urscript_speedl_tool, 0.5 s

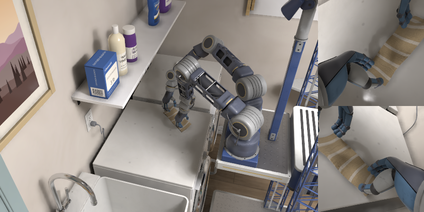R 63 1327 1583, 35 94 -1, -77 28 -58, 40, tips 13 13 104, 17 65 105, 3 66 105, -11 67 102. L 131 1323 1446, 42 85 32, 80 -51 31, 41, tips 13 -13 104, 17 -66 105, 3 -66 105, -11 -67 102. Camera 1377, -1 64 77, 100 1 0

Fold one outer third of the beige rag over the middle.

speedl(in_tool([0.005, -0.028, 0.005, -0.39, -0.06, -0.06]), a=5) # right
rq_move(126) # right
set_thumb([0.000, 0.000, 0.000]) # right
set_index([0.000, 0.000, 0.000]) # right
set_middle([0.000, 0.000, 0.000]) # right
set_ring([0.000, 0.000, 0.000]) # right
speedl(in_tool([0.014, 0.027, 0.018, 0.64, 0.01, 0.12]), a=5) # left
rq_move(127) # left
set_thumb([0.000, 0.000, 0.000]) # left
set_index([0.000, 0.000, 0.000]) # left
set_middle([0.000, 0.000, 0.000]) # left
set_ring([0.000, 0.000, 0.000]) # left
